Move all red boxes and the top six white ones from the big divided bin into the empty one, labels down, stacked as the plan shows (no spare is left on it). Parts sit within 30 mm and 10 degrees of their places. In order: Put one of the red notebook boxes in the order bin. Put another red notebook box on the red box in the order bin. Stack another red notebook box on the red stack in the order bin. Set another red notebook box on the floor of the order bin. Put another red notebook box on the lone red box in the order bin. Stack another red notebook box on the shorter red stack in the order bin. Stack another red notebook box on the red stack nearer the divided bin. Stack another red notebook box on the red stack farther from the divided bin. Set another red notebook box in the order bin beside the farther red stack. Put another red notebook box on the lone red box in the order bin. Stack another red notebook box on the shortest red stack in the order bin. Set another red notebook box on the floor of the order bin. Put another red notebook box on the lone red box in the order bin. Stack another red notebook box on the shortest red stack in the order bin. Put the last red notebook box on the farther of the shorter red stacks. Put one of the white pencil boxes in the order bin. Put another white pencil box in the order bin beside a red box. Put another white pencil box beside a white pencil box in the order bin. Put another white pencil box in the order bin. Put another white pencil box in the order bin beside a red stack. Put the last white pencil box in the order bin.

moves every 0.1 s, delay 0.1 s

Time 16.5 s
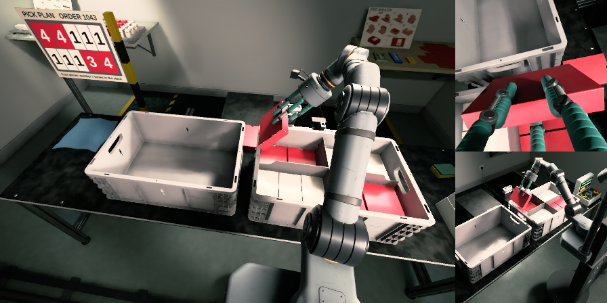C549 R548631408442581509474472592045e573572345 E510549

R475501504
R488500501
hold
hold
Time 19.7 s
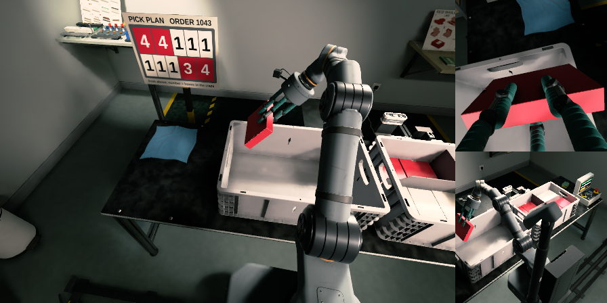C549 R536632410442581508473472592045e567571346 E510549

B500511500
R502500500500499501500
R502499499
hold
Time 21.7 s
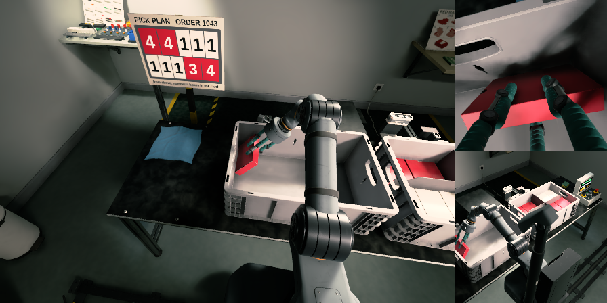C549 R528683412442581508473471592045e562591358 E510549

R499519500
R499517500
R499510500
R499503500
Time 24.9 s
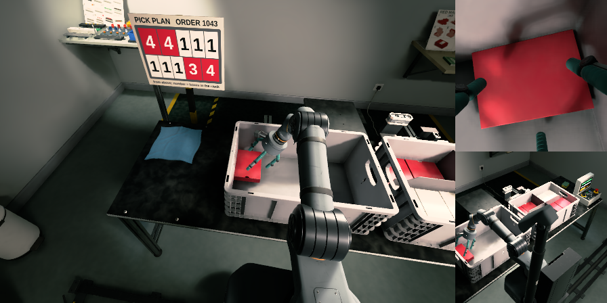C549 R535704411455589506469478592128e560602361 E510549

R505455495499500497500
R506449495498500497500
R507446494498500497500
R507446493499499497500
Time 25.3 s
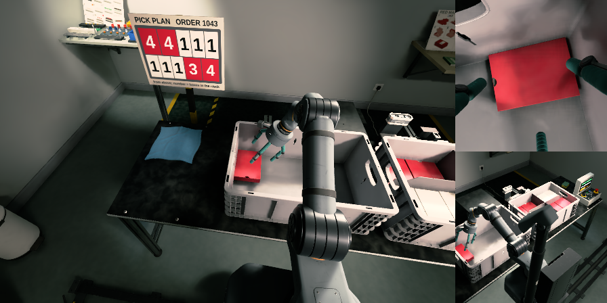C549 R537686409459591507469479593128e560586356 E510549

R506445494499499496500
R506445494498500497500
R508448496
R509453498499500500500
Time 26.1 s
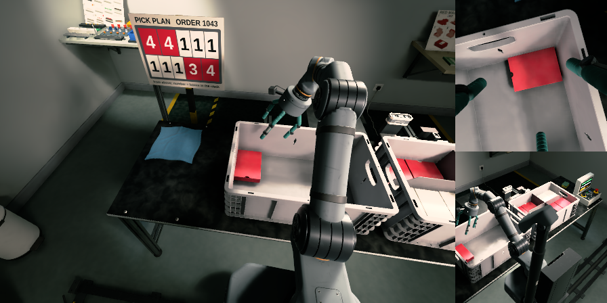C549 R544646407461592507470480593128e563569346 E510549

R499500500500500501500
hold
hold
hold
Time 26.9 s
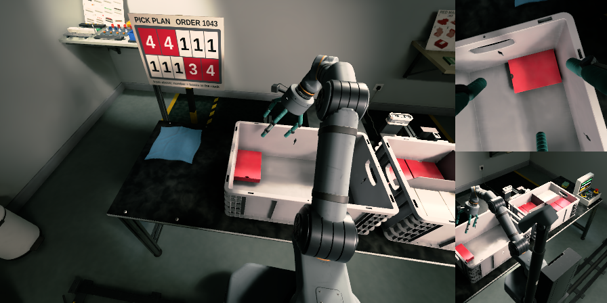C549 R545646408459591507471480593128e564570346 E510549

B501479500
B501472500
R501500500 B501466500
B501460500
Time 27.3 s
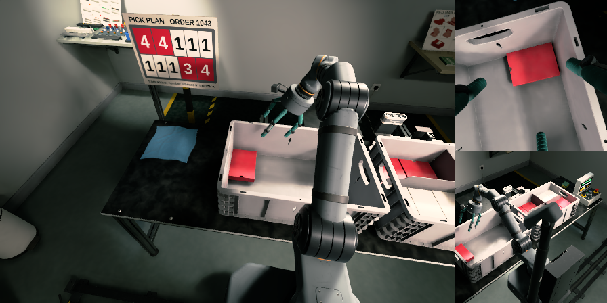C549 R545646408459591507471480593128e564570346 E510549

B501454500
B502448500
B502444501
B501440501
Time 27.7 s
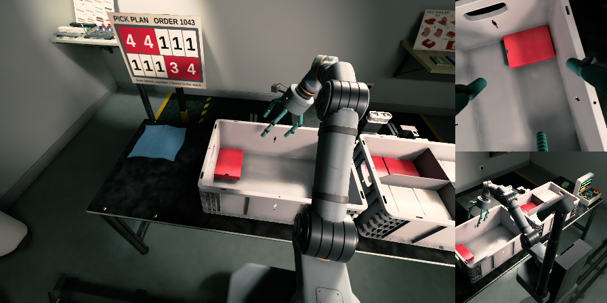C549 R545646408459591507471480593128e564570346 E510549

B502436500
B502432500
B502430500
B502429500
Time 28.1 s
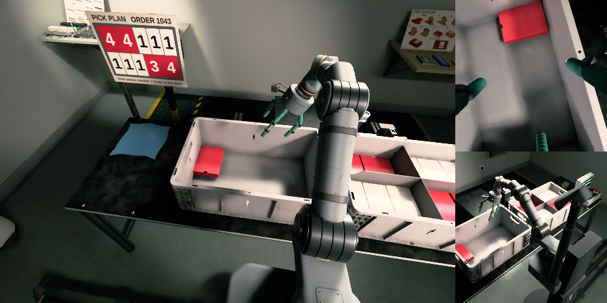C549 R545646408459591507471480593128e564570346 E510549

B502428500
B502427501
B502427501
R500500500 B502429500
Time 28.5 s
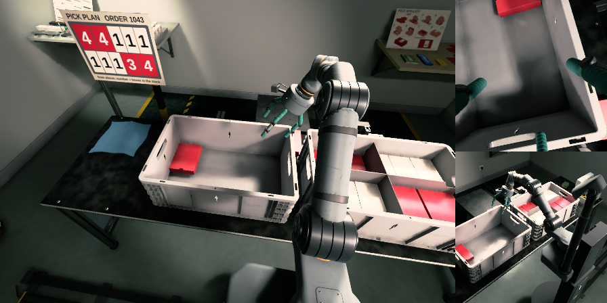C549 R545646408459591507471480593128e564570346 E510549

B502431500
B502433500
B502436500
B502441500
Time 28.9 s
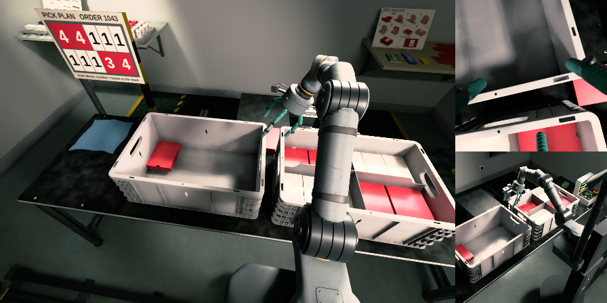C549 R545646408459591507471480593128e564570346 E510549

B501445500
B501450500
B501455501
B501461501
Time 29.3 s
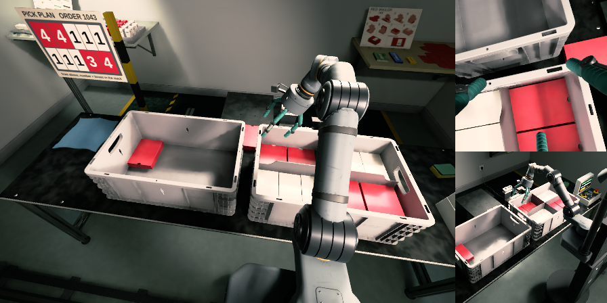C549 R545646408458591507471480593128e563570346 E510549

B501467500
B501474500
B501481500
B500488500
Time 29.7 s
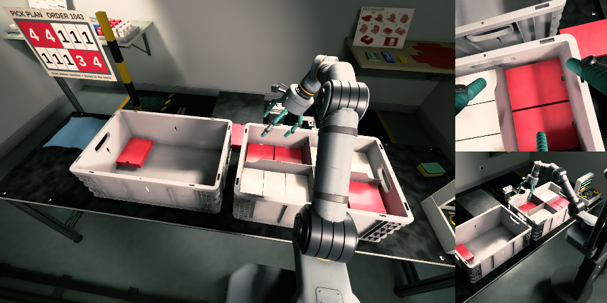C549 R545646408458591507471479593128e563570346 E510549

B500494500
hold
hold
hold
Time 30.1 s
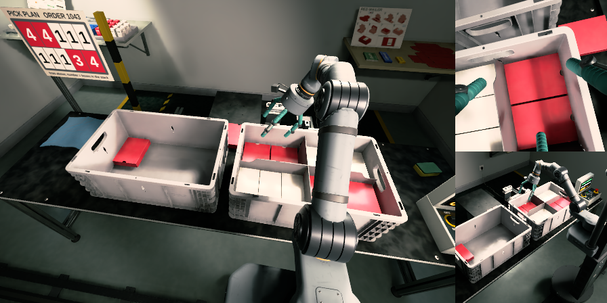C549 R545646408458591507471479593128e563570346 E510549

hold
hold
hold
hold
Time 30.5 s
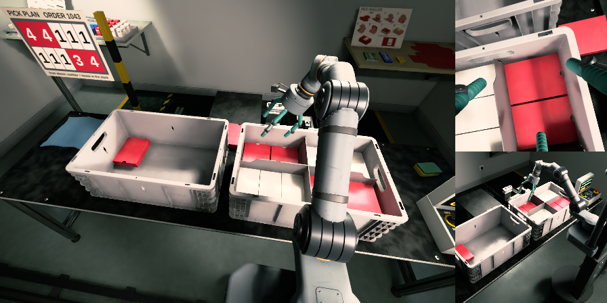C549 R545646408459591507471480593128e563570346 E510549

R502507500499500495460
R505515499498500490460
R506522499498500486460
R508525498497500484460
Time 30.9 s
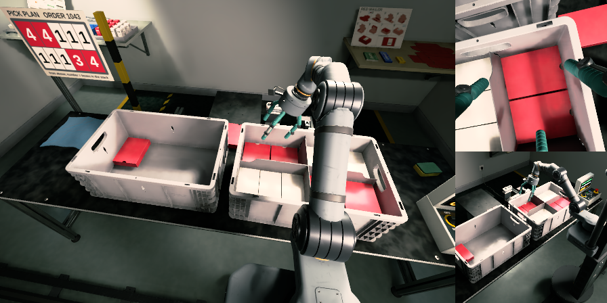C549 R546650408467594505469484594119e561570347 E510549

R509525498497500482460
R509525498497500482468
R508525498497500482500
R509526498497500482500
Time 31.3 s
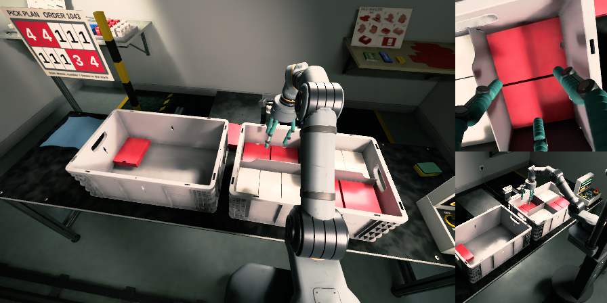C549 R550661407492600500467497594084e553572349 E510549

R509525499498500482500
R508525499498500482500
R508524499497500483500
R507522499498500484500
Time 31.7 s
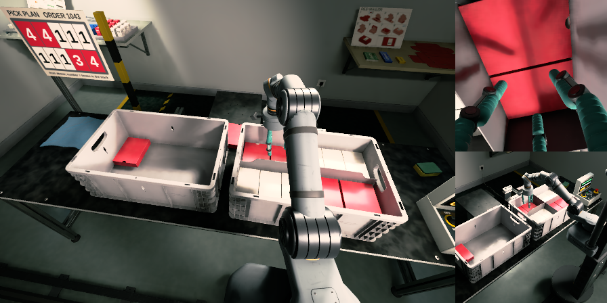C549 R554672406518598496468510594074e543578353 E510549

R506522499498500488500
R503522499499500492500
R502521499
R501518499
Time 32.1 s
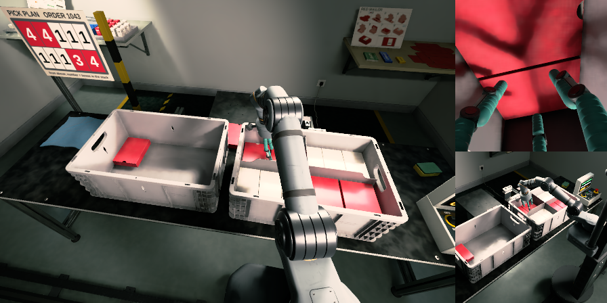C549 R556682405533594493471517594074e537587357 E510549

R501511500
hold
hold
hold
hold
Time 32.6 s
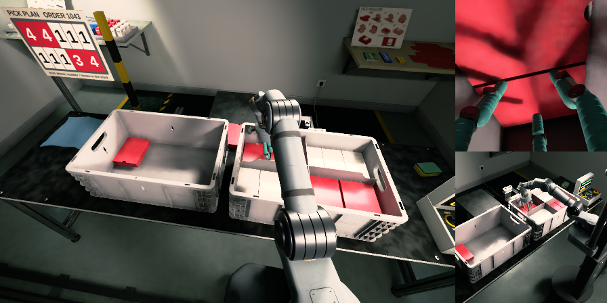C549 R556686405533594493471517594074e536590358 E510549

R503504499
R506507499
R505507499
R504505499500500499500
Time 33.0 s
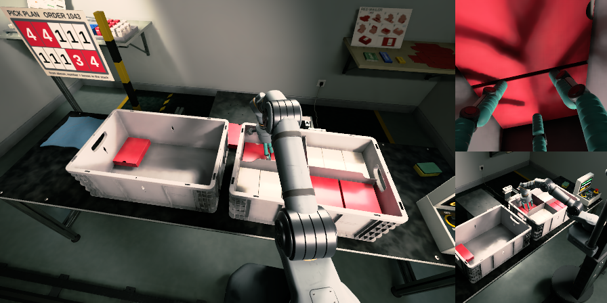C549 R558687405533594493471517594075e537590359 E510549

R504502499
R505501499
R506501499
R505501499
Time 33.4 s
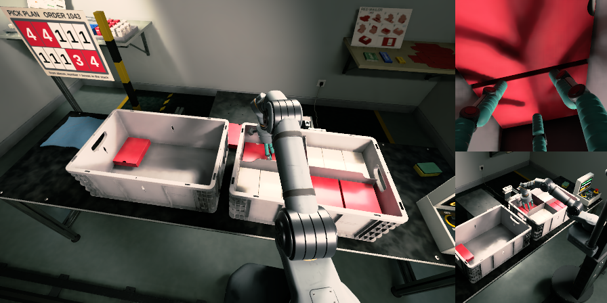C549 R559687405534594493471517594075e537590359 E510549

R506501499
hold
R502501500
R498501500
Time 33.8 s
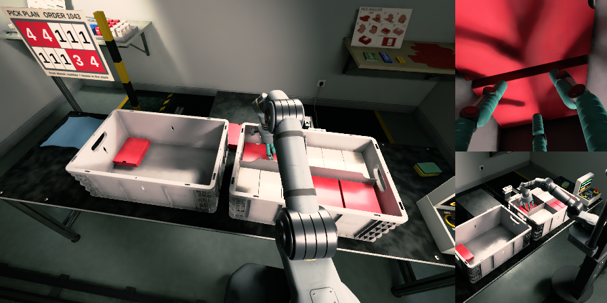C549 R560687405534594493471517594075e538590359 E510549

R497502501
R495503501
R495503501
R494502501
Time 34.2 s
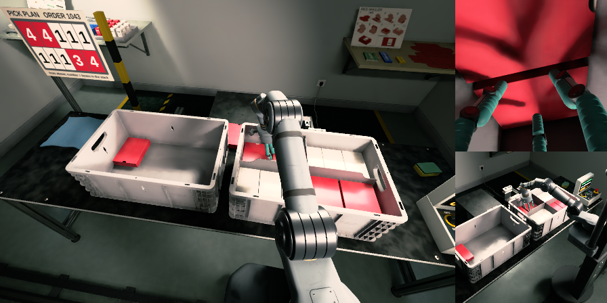C549 R559688405534594493471518594074e537590359 E510549

R495502502
R496502502
R496502501
R494502501
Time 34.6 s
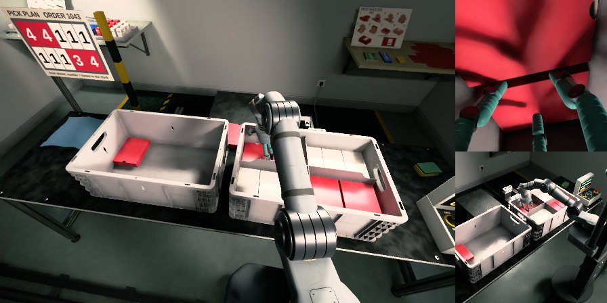C549 R557688405534594493471518594074e536591359 E510549

R494502501
R496502502
R497502501
R497503501
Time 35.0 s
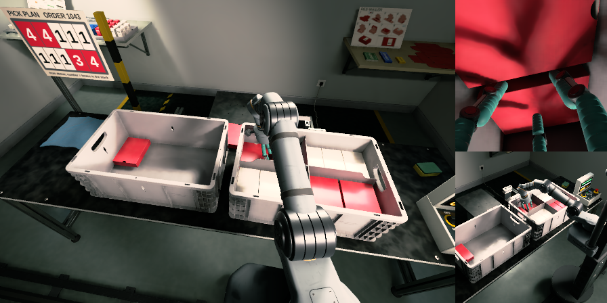C549 R556689406534594493471518594074e535592359 E510549

hold
hold
hold
R501506500501499509500
R502510500502499515500
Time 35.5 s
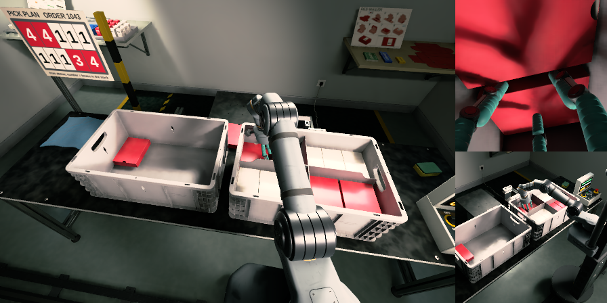C549 R555689406534594493471518594074e535592359 E510549

R497508501502500512500
R490504502
R488501502
hold
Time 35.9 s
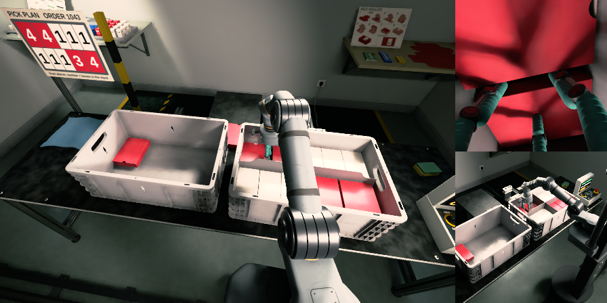C549 R555691406520598496468511594074e541589359 E510549

hold
R492501502
R493500501501499502500
R493495501502500509500
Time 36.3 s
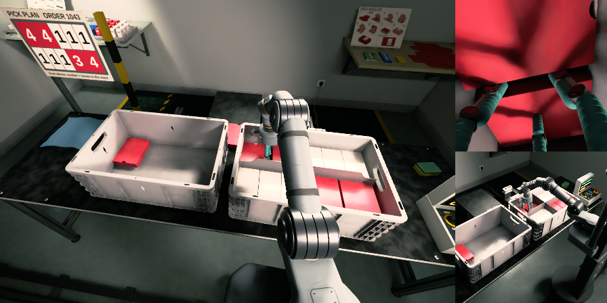C549 R555691406521598496468511594074e541590359 E510549

R493489501503500517500
R493484501503500520500
R492482501504500520500
R489483502504500521500
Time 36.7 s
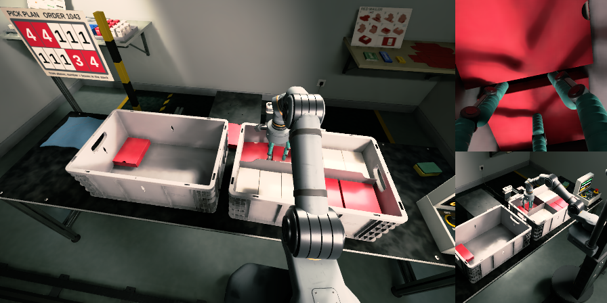C549 R555688406502600499467501594074e550584356 E510549

R487483502504500521500
R484484503503500520500
R481485503503500520500
R479487503503500521497
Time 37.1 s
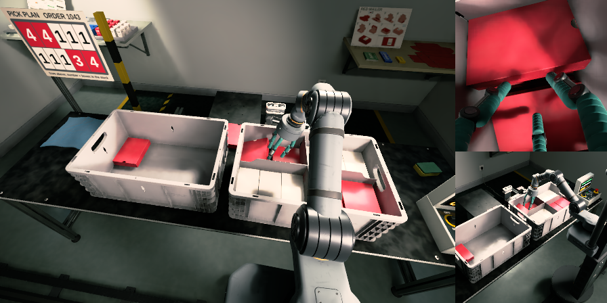C549 R553680407473596505468486594073e563580353 E510549

R477489503503500521508
R474491503503500520490
R472493503503500520500
R471496504503500520490
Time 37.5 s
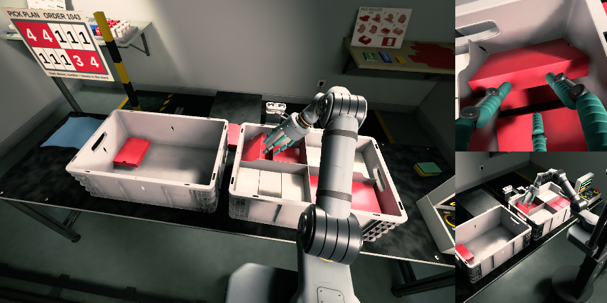C549 R546674408446583510475472593071e572582352 E510549

R472498504503500519505
R480496503502499515500
R491494501501499510500
R498495500
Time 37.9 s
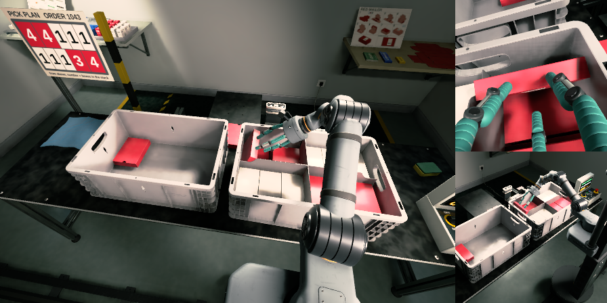C549 R538670410426565514484462591070e577588354 E510549

R502497499
hold
hold
hold
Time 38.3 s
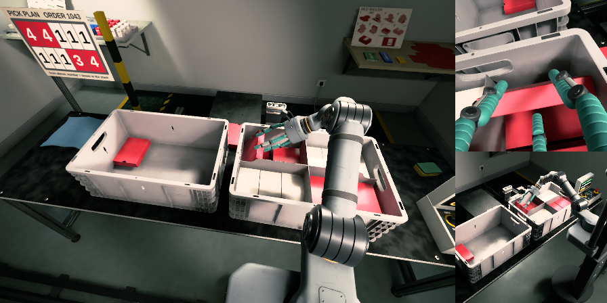C549 R537669409423562514485461591074e579589353 E510549

hold
R495506501499500493500
R492513501498500486500
R490518501497500482500
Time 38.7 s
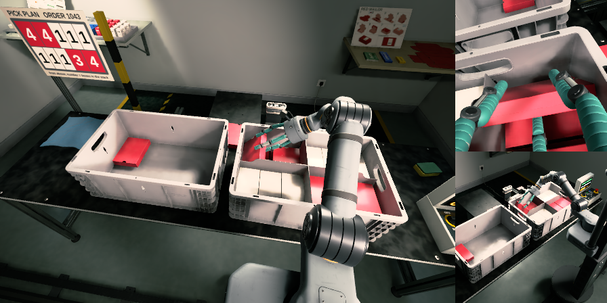C549 R537670409426565514484462591074e577588353 E510549

R493519502497500483500
R496512501498500490500
R499504501500500496500
R501500500
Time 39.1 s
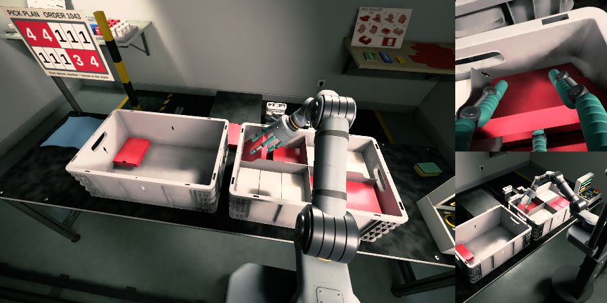C549 R534676410441580510476470592074e567585354 E510549

hold
R500500500500500500460
R500500500500500500460
R500500500500500500460
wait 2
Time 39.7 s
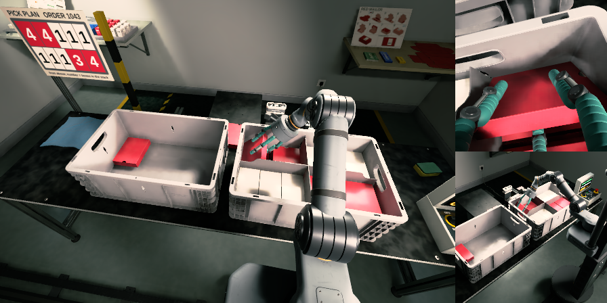C549 R534677410442581511476470592074e567584354 E510549

hold
R500500500500500500460
R500500500500500500460
R499500500500500500460
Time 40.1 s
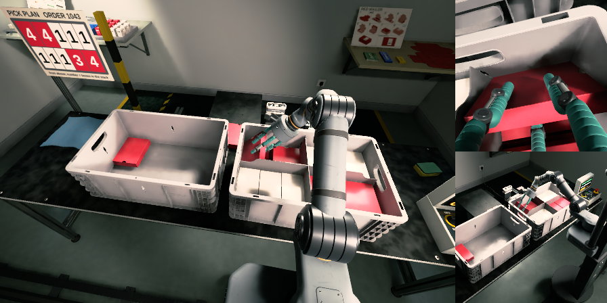C549 R534676410442581511476470592051e567584354 E510549

hold
hold
hold
R501500500
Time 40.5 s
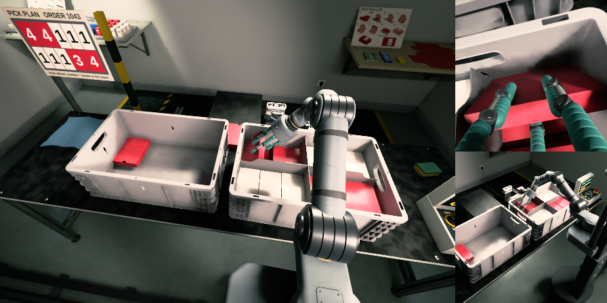C549 R534676410441580511476470592046e567584354 E510549

R504491499
R506480499
R505472500
R504468499
